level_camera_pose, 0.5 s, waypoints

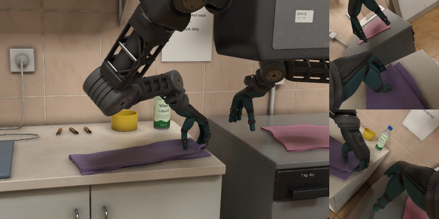R 258 366 1444, -1 100 1, -44 -1 90, 95, tips 15 -8 124, 21 102 125, 4 102 125, -12 103 121. L 106 441 1433, -6 100 -4, -90 -7 -43, 46, tips 15 -16 125, 21 -77 125, 4 -77 125, -12 -76 122. Base. Camera 463, 1 22 98, 100 -3 0
R565591611499600501456499590095t500500500i500500500m500500500r500500500 L526610608494600496410493457046t500500500i500500500m500500500r500500500 B500500500

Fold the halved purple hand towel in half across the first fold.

R565591611499600501456499590096t500501500r500499500 L527606608494600496410493457044t500499500i500501500m500501500r500499500
